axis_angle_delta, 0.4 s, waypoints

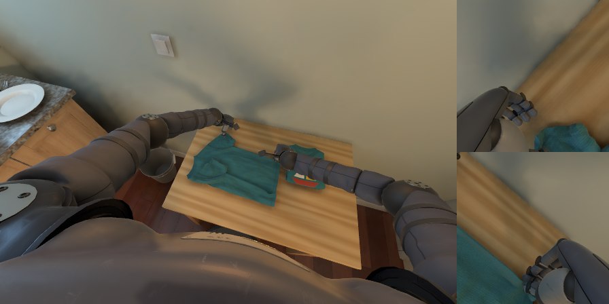R 542 -131 813, 0 0 -100, 100 -3 0, 0, tips 15 41 125, 22 52 126, 4 50 127, -13 47 122, -27 49 109. L 656 143 808, -7 2 -100, -96 27 7, 48, tips 15 -15 124, 21 -78 125, 4 -78 125, -12 -78 122, -28 -80 109. Camera 115 15 1565, 48 11 -87, 22 -98 0

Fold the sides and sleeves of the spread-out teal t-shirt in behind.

right position: 0.0 0.0 0.0; rotation: -0.25 -0.97 0.03 0.1; thumb: 0.6 4.2 -2.5; index: -0.3 -2.4 -1.2; middle: 0.1 -1.5 -0.9; ring: 0.0 0.0 0.0; little: 0.0 0.1 0.0
left position: 1.0 0.3 0.7; rotation: -0.12 -0.30 0.95 5.2; gripper: 4.6; thumb: 0.0 -0.1 0.0; index: 0.0 0.1 0.0; middle: 0.0 0.0 0.0; ring: 0.0 0.0 0.0; little: 0.0 0.0 0.0
